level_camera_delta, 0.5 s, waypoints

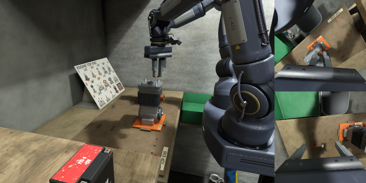R 151 191 1037, 0 100 0, -29 0 -96, 102. L 87 168 749, 0 100 0, -88 0 -47, 18. Base. Camera 1242, 0 31 95, 100 1 0

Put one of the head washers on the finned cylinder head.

R500500500 L497520522500500500498 B500500500
